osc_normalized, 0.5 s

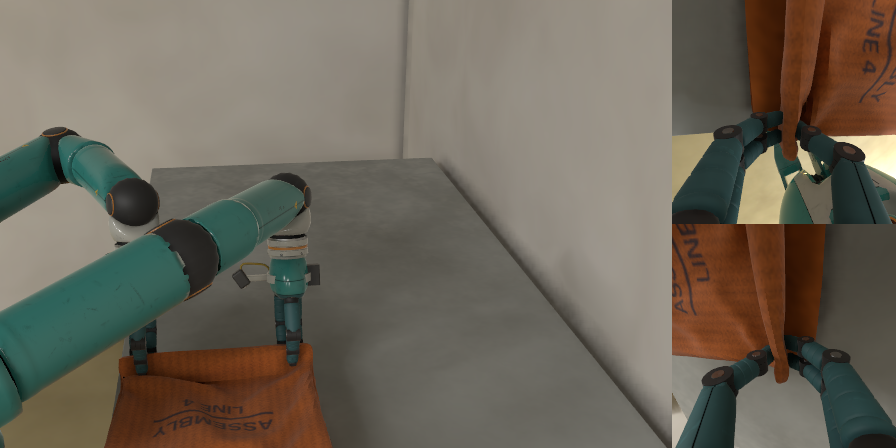R 570 51 97, -7 -25 -96, 26 93 -26, 3, tips 0 -15 145, 12 4 146, -12 6 147. L 359 111 98, -7 -25 -96, -25 -93 26, 5, tips 0 16 146, 12 -7 146, -12 -7 145. Base. Camera 174 -995 763, 38 85 -38, 91 -41 1

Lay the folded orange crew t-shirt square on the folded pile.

[0.016, 0.052, -0.062, -0.011, 0.008, -0.002, 1.00, 0.000, 0.000, 0.000, 0.000, 0.000, 0.000, 0.000, 0.000, 0.000, 0.017, 0.056, -0.063, -0.024, 0.008, -0.002, 1.00, 0.000, 0.000, 0.000, 0.000, 0.000, 0.000, 0.000, 0.000, 0.000, 0.000, 0.000, 0.000]
